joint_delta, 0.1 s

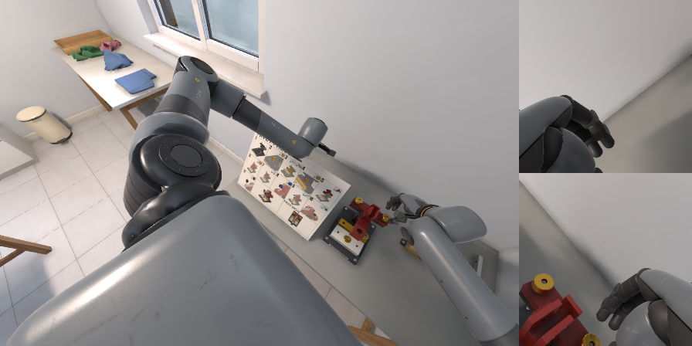R joints 38 41 -58 100 31 -56 40, 599 -63 959, 0 0 -100, 90 44 0, 34, tips 16 22 123, 26 72 125, 6 73 124, -13 40 67. L joints 58 75 -89 111 32 -64 91, 576 321 976, -7 18 -98, -94 -34 1, 35, tips 16 -21 124, 26 -72 125, 6 -73 125, -13 -40 67. Torso joints 790. Base. Head 50 55. Camera 96 55 1534, 37 44 -82, 77 -64 0

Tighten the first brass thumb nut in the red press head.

R496502498494501512493499t500500500i500500500m500500500r500500500 L500500500500500500500499t500500500i500500500m500500500r500500500 B500500500
